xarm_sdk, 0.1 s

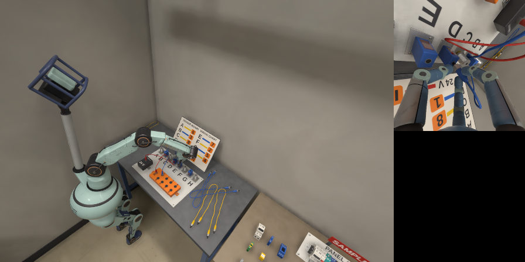R 473 -216 88, 2 68 -73, -5 73 68, 17, tips 0 -23 147, 12 6 146, -13 6 146. Base. Camera -207 -948 1191, 60 48 -64, 67 -74 7
arm.set_servo_cartesian([472.6, -215.6, 87.5, 137.0, 2.9, -178.6])
arm.set_gripper_position(105)
arm.move_thumb(0.0, -22.6, 146.7)
arm.move_index(12.1, 6.3, 146.0)
arm.move_middle(-12.8, 5.5, 146.2)
base.move(0.0, 0.0, 0.0)

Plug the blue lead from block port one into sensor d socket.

arm.set_servo_cartesian([473.9, -214.0, 84.7, 137.1, 2.9, -178.6])
arm.set_gripper_position(14)
arm.move_thumb(0.0, -22.8, 146.7)
arm.move_index(2.1, 5.2, 141.7)
arm.move_middle(-2.7, 4.4, 142.2)
